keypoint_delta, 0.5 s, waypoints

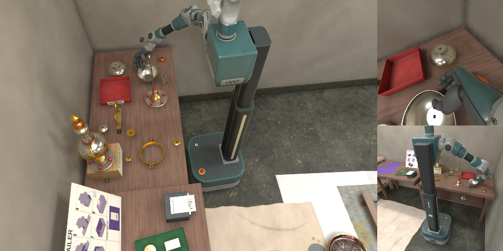R -321 1391 1284, -4 66 -75, -86 35 36, 38, tips 15 21 124, 21 73 125, 4 74 125, -12 74 122, -28 76 109. Base. Camera 2165, 0 86 52, 100 0 0

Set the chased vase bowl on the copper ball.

R500509489496501502504498499t500502500i500498500m500498500r500497500l500497500 B500500500
